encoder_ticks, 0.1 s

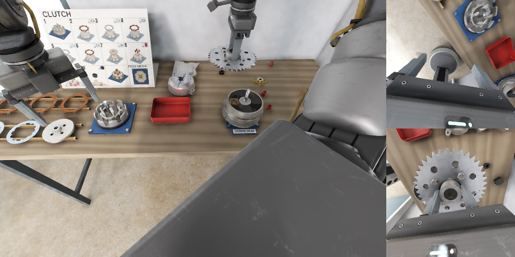R joints -23 134 11 103 -62 35 74, 444 -517 1055, -1 1 -100, 78 -63 -1, 48. L joints 142 -11 -138 91 -29 50 -163, 509 -6 1076, 0 0 -100, 0 -100 0, 110. Torso joints 682. Base. Camera 107 -49 1369, 45 -39 -80, -65 -76 0
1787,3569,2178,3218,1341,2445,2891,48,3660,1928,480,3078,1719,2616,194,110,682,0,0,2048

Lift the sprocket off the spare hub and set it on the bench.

1676,3596,2197,3107,1386,2456,2862,38,3661,1930,480,3081,1720,2615,195,110,682,0,0,2048
